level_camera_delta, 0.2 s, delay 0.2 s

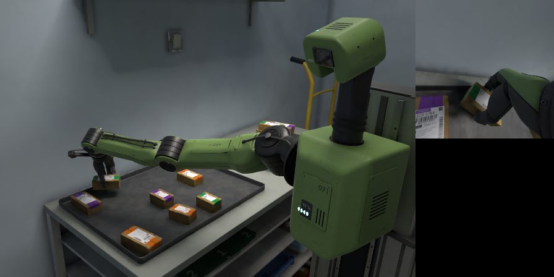R -372 615 1225, 12 99 2, -15 0 99, 49, tips 16 13 124, 21 77 125, 4 77 125, -13 77 121. Base. Camera 1438, 1 34 94, 100 -2 0

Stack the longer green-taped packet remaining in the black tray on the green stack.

R534434543499511497486t500517498i500491499m500495499r500498500 B500500500
